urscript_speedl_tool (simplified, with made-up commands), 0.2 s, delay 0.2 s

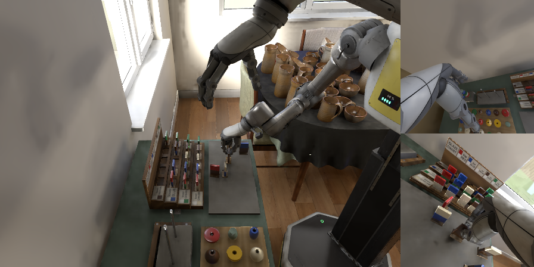R 99 812 851, -4 100 1, -99 -4 11, 0, tips 17 41 134, 18 60 135, 7 48 68, -11 46 60. L 54 289 490, 0 100 0, 91 0 41, 104, tips 9 10 133, 25 -112 135, 6 -113 135, -11 -113 131. Base. Camera 888, -2 64 77, 100 3 0

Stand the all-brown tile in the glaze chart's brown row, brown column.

right: speedl(in_tool([0.000, 0.000, 0.000, 0.00, 0.00, 0.00]), a=5)
right: rq_move(254)
right: set_thumb([0.000, 0.000, 0.000])
right: set_index([0.000, 0.000, 0.000])
right: set_middle([0.000, 0.000, 0.000])
right: set_ring([0.000, 0.000, 0.000])
left: speedl(in_tool([0.000, 0.000, 0.000, 0.00, 0.00, 0.00]), a=5)
left: rq_move(0)
left: set_thumb([0.000, 0.000, 0.000])
left: set_index([0.000, 0.000, 0.000])
left: set_middle([0.000, 0.000, 0.000])
left: set_ring([0.000, 0.000, 0.000])
set_base([0.000, 0.000, 0.00])
